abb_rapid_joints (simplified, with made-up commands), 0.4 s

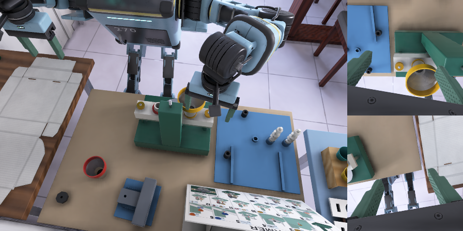R joints 150 34 -80 96 117 -112 69, 458 -163 405, 0 1 -100, -1 -100 -1, 73. L joints 144 47 -88 83 103 -109 26, 551 320 341, 1 -1 -100, -21 -98 1, 104. Torso joints 331. Base. Camera 887 277 871, -50 -8 -86, -14 99 -1
T_ROB_R: MoveAbsJ [150.2,34.4,-80.0,95.6,117.4,-111.5,69.1], v10, fine, tool0;
T_ROB_R: g_MoveTo 72.9;
T_ROB_L: MoveAbsJ [144.4,47.4,-88.0,82.9,103.5,-108.8,25.9], v10, fine, tool0;
T_ROB_L: g_MoveTo 104.1;
Set_torso [331.2];
Set_base [0.0,0.0,0.0];

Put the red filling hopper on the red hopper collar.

T_ROB_L: MoveAbsJ [138.2,41.1,-90.7,64.6,96.9,-103.0,1.6], v300, fine, tool0;
